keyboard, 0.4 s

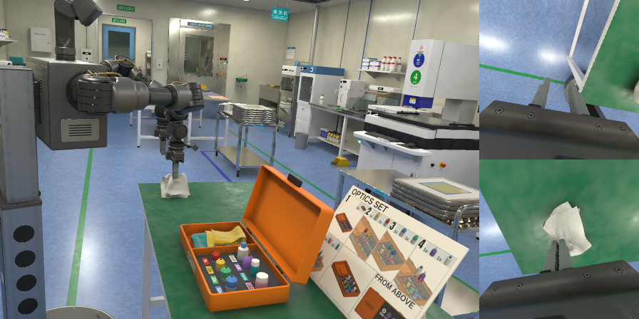R -245 520 1666, 0 100 0, 38 0 -92, 3. L -349 474 1909, 0 100 0, 32 0 -95, 35. Base. Camera 607, 2 25 97, 100 -9 0

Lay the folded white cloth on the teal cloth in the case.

R> d1 r3 s2 x3
